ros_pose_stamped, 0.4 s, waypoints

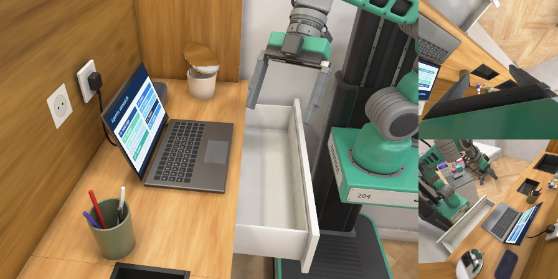R 335 -343 1174, 55 -23 -80, 47 88 7, 110. Camera 897 -400 1522, -79 -11 -61, -14 99 -1
pose: {position: {x: 0.3353, y: -0.3433, z: 1.1736}, orientation: {x: 0.243, y: 0.918, z: -0.042, w: 0.310}}
gripper: {position: 0.1100}

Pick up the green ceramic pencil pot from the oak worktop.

pose: {position: {x: 0.3636, y: -0.3758, z: 1.1724}, orientation: {x: 0.450, y: 0.825, z: 0.042, w: 0.339}}
